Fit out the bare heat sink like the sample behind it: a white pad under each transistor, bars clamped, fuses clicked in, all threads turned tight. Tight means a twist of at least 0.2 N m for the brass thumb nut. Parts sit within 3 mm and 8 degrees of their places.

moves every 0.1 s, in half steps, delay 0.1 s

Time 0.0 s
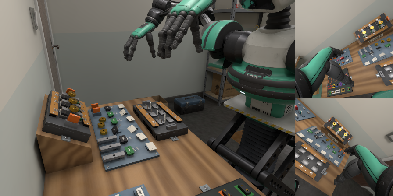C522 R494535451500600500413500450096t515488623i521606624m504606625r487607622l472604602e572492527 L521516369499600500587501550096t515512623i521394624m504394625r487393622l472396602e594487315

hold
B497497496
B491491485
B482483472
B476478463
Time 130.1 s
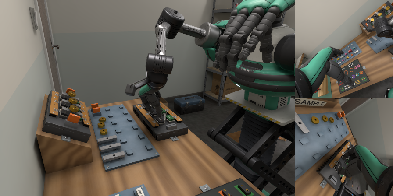C522 R505575403531594515436509576017t515524625i515569626m506544574r490541566l479539560e523504455 L545516337499600500592501538096t515512623i521394624m504394625r487393622l472396602e632509308

R453502478464394506500t500501500i500498500m499500500r500499500l500500499e486480588
R450496476464392509500t500501500i500501500m500500501l500499500e487490593
R453502476468390510500m500500501r500500501l500500501e487506593
R453498476471390512500e489516593
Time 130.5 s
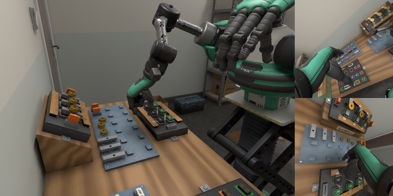C522 R495575398518598509402517507014t515526624i515567626m506543574r490540566l479539559e520498472 L545516337499600500592501538096t515512623i521394624m504394625r487393622l472396602e632509307

R454502477476390513500e490532583
R454502477480390514500e490542568
R457502480484402516500e491546548
R460498482487414515500e493542530
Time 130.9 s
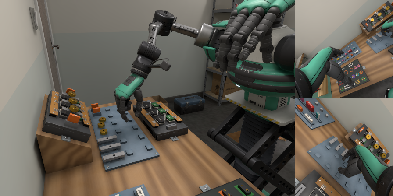C522 R485575393504600504426506433015t515526624i515568626m506543575r490540566l479539560e518504488 L545516338499600500592501538096t515512623i521394624m504394625r487393622l472396602e632509307

R463502485491420514500e491548514
R465500483494420513500e488560498
R463500482496420515500e487580484
R463506482499418517500e488586464
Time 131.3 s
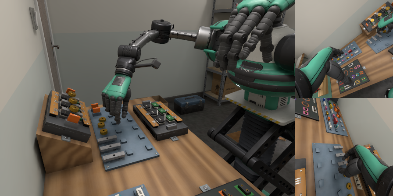C522 R477575389494600499476498403015t515526624i515568626m506543575r490540566l479539560e516513491 L545516338499600500592501538096t515512623i521394624m504394625r487393622l472396602e632509308

R460510482502414520500
R466520482503420518500
R473540485501446511500
R484552491499474507500
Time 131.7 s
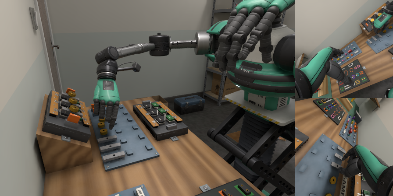C522 R470578385486599494532499405015t515526624i515568626m506543575r490540566l479539560e515528479 L545516337499600500592501538096t515512623i521394624m504394625r487393622l472396602e632509307

R490542497
R496524499500498503500
R497508500
R500502500
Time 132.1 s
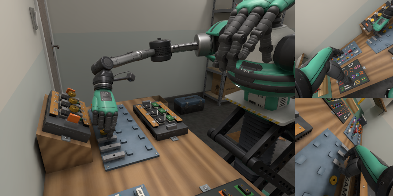C522 R468586384484598493539500408015t515526624i515568626m506543575r490540566l479539560e516533473 L545516338499600500592501538096t515512623i521394624m504394625r487393622l472396602e632509307

hold
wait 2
R500506500
R500514500500502500500
R497518500
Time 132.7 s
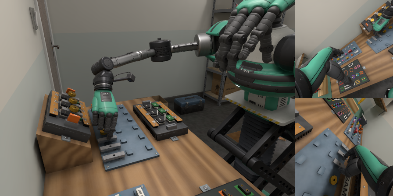C522 R468586384484598493538500408015t515526624i515568626m506543575r490540566l479539560e516533473 L545516338499600500592501538096t515512623i521394624m504394625r487393622l472396602e632509307

R497516500
R498512499
R500508500t500503500i500497500
R500504500t500505500i500495500
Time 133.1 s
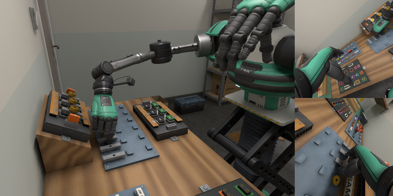C522 R467590384484598493538500407015t515526624i515568626m506543575r490540566l479539560e516535472 L545516337499600500592501538096t515512623i521394624m504394625r487393622l472396602e632509307

Rt500505500i500495500
Rt500505500i500494500
Rt500504500i501495500
Rt499504500i500496500
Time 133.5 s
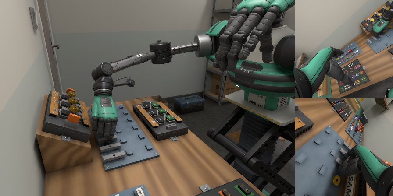C522 R467591384484598493538500407007t515531624i515562626m506543575r490540566l479539560e516535472 L545516337499600500592501538096t515512623i521394624m504394625r487393622l472396602e632509307

Rt500502499i500496499l500500499
Rt501507498i501492497m500500498r500500498l500500498
Rt502511497i502488496m500500497r500500497l501500497
Rt502512496m500500497
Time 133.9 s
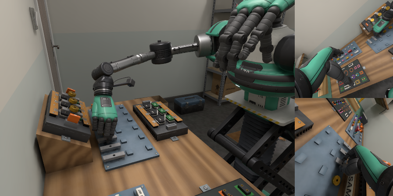C522 R467591384484598493538500407005t515531624i516560626m506543574r490540566l479539559e516535472 L545516338499600500592501538096t515512623i521394624m504394625r487393622l472396602e632509307

Rt501513496m500500497r500500497l501501497
Rm500500497r500500497
Rt501511497i502489496m500500497l500500498
Ri502488496m500500497r500500497l500500498
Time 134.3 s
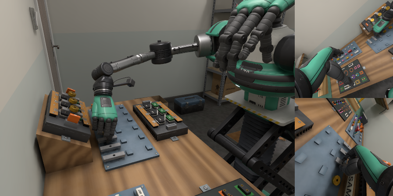C522 R467591384484598493538500407004t515533624i516560626m506544570r491540562l479540556e516535472 L545516337499600500592501538096t515512623i521394624m504394625r487393622l472396602e632509307

hold
R500496500m500500497r499500497l500501498
R504480501e498484506
R509458505m500500497r500501498l500501498
